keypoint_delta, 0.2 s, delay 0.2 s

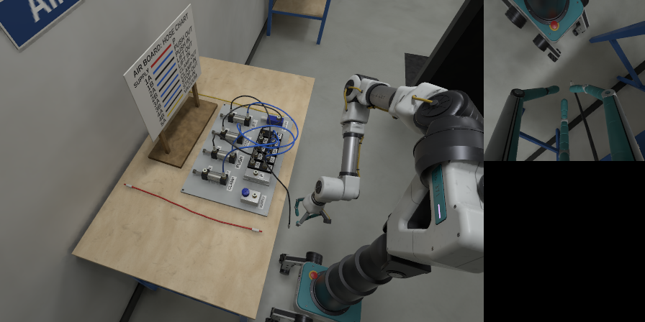R 246 1127 462, -16 99 3, -99 -17 4, 25, tips 0 -19 200, 17 9 199, -16 9 199. Base. Camera 1841, 0 83 56, 100 1 0

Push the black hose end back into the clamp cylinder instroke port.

R480520489500501506491497506t500500500i500500500m500500500 B500500500
